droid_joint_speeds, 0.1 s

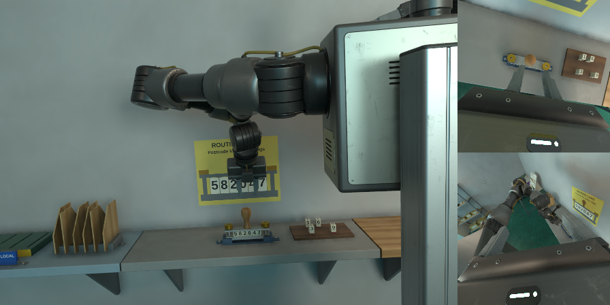R joints 143 37 -108 138 -1 -2 -37, 320 37 589, 7 95 -29, 98 -13 -18, 110. L joints 100 60 -116 134 -66 -37 -17, 471 365 173, 50 4 -87, 9 -100 0, 37. Torso joints 837. Base. Camera -656 280 451, 98 12 -13, 11 -99 -7

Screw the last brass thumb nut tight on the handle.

done
